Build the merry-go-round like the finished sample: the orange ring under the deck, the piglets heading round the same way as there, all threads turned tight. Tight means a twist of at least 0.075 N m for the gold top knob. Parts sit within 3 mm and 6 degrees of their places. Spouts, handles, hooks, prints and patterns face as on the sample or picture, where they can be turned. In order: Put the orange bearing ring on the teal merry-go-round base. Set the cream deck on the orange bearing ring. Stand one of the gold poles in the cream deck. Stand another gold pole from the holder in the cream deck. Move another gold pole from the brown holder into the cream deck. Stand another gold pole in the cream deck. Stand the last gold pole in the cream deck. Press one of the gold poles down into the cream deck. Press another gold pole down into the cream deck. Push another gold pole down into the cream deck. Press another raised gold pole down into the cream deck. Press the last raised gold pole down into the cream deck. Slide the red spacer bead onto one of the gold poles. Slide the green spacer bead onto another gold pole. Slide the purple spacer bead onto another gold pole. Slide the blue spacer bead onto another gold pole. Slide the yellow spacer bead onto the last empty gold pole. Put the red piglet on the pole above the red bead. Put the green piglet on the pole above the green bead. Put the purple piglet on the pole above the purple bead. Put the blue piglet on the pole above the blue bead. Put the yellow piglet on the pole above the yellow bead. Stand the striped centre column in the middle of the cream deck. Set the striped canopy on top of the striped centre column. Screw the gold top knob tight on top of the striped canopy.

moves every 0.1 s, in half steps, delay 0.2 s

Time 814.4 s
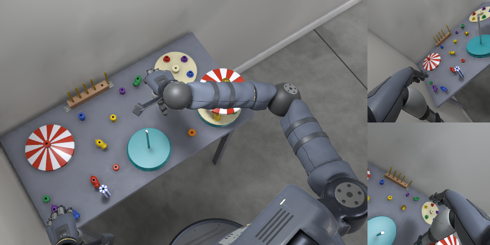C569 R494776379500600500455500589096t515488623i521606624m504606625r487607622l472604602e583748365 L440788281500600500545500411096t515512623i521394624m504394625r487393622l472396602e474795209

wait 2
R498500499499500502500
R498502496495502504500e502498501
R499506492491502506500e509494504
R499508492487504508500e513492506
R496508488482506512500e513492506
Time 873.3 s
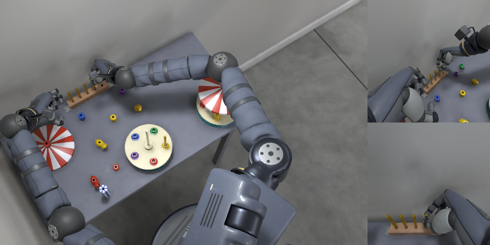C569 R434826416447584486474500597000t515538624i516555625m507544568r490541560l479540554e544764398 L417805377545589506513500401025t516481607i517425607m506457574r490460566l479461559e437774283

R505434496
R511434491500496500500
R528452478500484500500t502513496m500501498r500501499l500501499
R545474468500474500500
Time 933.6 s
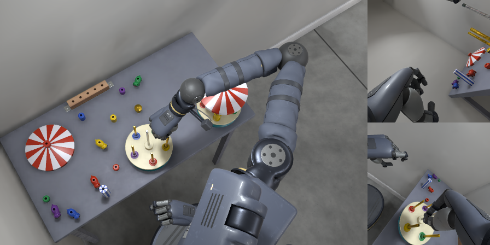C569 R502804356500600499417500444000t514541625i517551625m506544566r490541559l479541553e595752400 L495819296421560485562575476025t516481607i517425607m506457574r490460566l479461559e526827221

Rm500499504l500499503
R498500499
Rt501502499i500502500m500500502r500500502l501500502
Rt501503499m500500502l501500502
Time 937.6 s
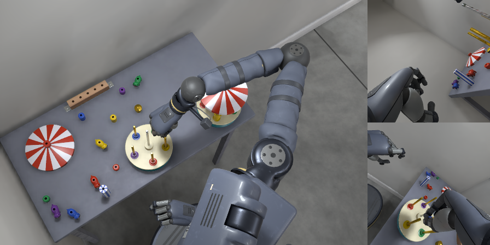C569 R501805358500600500416500446000t512540625i517550625m506543574r490540566l479539559e595752400 L495819296421560485562575476025t516481607i517425607m506457574r490460566l479461559e526827221

Rt503506498i501497499r500500499
Ri501496498m500500498r500500498l500501498
R498494499m500500497r500500497
R496476495i500496499m500500497r500500497l501500498
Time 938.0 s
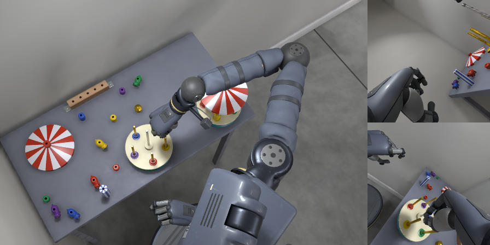C569 R501805358500600500416500446000t512541624i518551626m506543573r490541565l479539559e595752400 L495819296421560485562575476025t516481607i517425607m506457574r490460566l479461559e526827221

R489466485500498497500t502504498i500497499l501500498
R474480460497494493500t502496500i499504501m500500501r499500500l501500500
R458498438497490490500t502485500i498516501m500500503r500500502l500500502
R446508430497488490500t502481500i498525502m500500504r500499503l500500502e389494515
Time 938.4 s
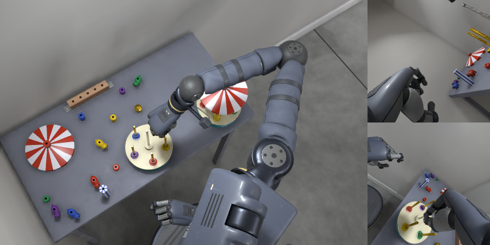C569 R500800357501600500416500445000t512541624i517552626m506543570r490540562l479540556e592751401 L495819296421560485562575476025t516481607i517425607m506457574r490460566l479461559e526827221

R442512433495488489500i498523501r500500502l500500502
R437520444496488488500t500491500i499510499r500500502l500500502
R429528458496486488500
R418538477496486488500
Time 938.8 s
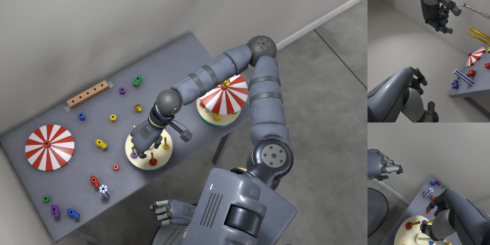C569 R488802341510599497422506438021t514522624i515573627m506543574r490540565l479540558e570750404 L494819296421560485562575476025t516481607i517425607m506457574r490460566l479461559e526826221

R411550494496486488500t501500500
R411558508498486486500
R418566516498484486500t501501500e412532462
R432576516498484486500t500501500
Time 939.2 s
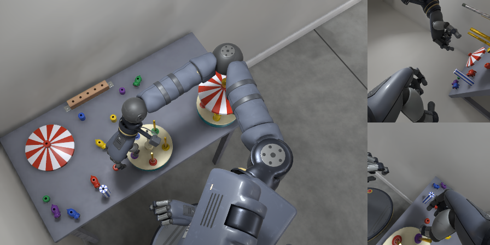C569 R470811338520598496430512429022t515521624i515573626m506543574r490540566l479540560e546755400 L495819296421560485562575476025t516481607i517425607m506457574r490460566l479461559e526826221

R451586514499486487500
R469592510500488490500
R484592506500488490500
R493582503500490493500
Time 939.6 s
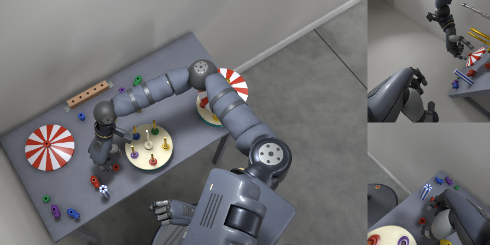C569 R458828341532595497440518422021t515522624i515573626m506543574r490540566l479540560e529764391 L494819296421560485562575476025t516481607i517425607m506457574r490460566l479461559e526827221

R497566500501494496500e482528477
R500544500
R500522500
R500508500
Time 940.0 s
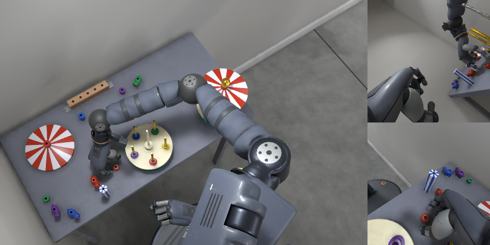C569 R456845341537593499446520418021t515522624i515573626m506543574r490540566l479540560e522774384 L494819296421560485562575476025t516481607i517425607m506457574r490460566l479461559e526827221

R500502500
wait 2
R501506498
R501512498t500504500i500494499
R501510498
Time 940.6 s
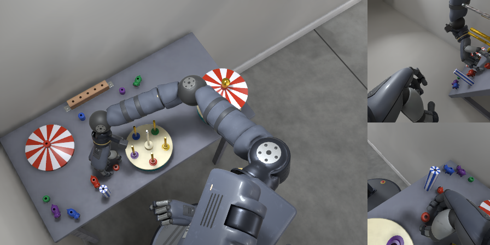C569 R456846341536593499446520418021t515522624i515573626m506543574r490540566l479540560e522775383 L495819296421560485562575476025t516481607i517425607m506457574r490460566l479461559e526827221

R503510502501500498500t500504500
Rt500504500i500497500
R502506504t500504500
Rt500504500
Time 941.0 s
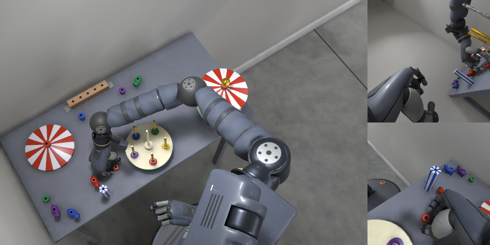C569 R456847341536593499446520418014t515526624i516567625m506543574r490540566l479540560e522776383 L495819296421560485562575476025t516481607i517425607m506457574r490460566l479461559e526827221

Rt500504500i500498501
Rt500504500
Rt500499500i499500500
Rt500504499i500497499
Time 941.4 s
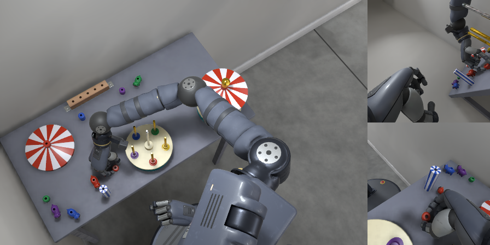C569 R456847341536593499446520418010t515529624i516565625m506543574r490540566l479540560e522776383 L495819296421560485562575476025t516481607i517425607m506457574r490460566l479461559e526827221

Rt501509497i501492497m500500497r500500497l500500498
Rt501513496i502489496
Ri502489497m500500497r500500497l501500497
Ri501489497m500500497r500500497
